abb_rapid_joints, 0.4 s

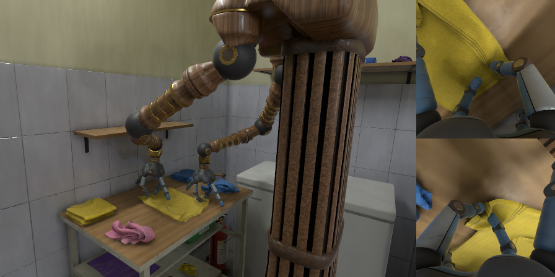R joints 58 53 -122 110 43 -79 -11, 474 -159 19, 0 -1 -100, 20 98 -1, 14, tips 0 -16 179, 145 0 159, 0 18 178, -146 0 158. L joints 12 60 -97 63 -120 75 143, 723 2 42, 4 9 -99, 10 99 10, 32, tips 0 26 179, 146 0 158, 0 -26 179, -146 0 158. Torso joints 526. Base. Camera -284 890 592, 57 -81 -17, -82 -58 3
T_ROB_R: MoveAbsJ [58.1,52.8,-122.4,109.6,42.9,-78.8,-10.9], vmax, fine, tool0;
T_ROB_R: g_MoveTo 14.0;
T_ROB_R: Set_thumb [0.0,-15.9,178.5];
T_ROB_R: Set_index [144.8,-0.1,158.7];
T_ROB_R: Set_middle [0.0,17.6,178.2];
T_ROB_R: Set_ring [-145.9,-0.1,157.6];
T_ROB_L: MoveAbsJ [11.8,59.8,-96.6,62.8,-120.5,74.5,142.8], vmax, fine, tool0;
T_ROB_L: g_MoveTo 32.0;
T_ROB_L: Set_thumb [0.0,25.7,178.7];
T_ROB_L: Set_index [146.1,0.0,157.5];
T_ROB_L: Set_middle [0.1,-25.9,178.8];
T_ROB_L: Set_ring [-146.1,0.1,157.5];
Set_torso [525.9];
Set_base [0.0,0.0,0.0];

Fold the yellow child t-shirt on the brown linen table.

T_ROB_R: MoveAbsJ [57.8,52.6,-122.2,109.4,42.7,-78.8,-10.8], vmax, fine, tool0;
T_ROB_R: g_MoveTo 0.0;
T_ROB_R: Set_thumb [0.0,-8.2,179.0];
T_ROB_R: Set_index [146.4,-0.1,157.6];
T_ROB_R: Set_middle [-0.1,9.9,178.6];
T_ROB_R: Set_ring [-145.9,0.0,157.6];
T_ROB_L: g_MoveTo 31.9;
T_ROB_L: Set_index [145.5,-0.1,157.4];
T_ROB_L: Set_middle [0.1,-25.7,178.8];
T_ROB_L: Set_ring [-146.3,0.1,157.5];
Set_base [0.2,0.0,0.0];
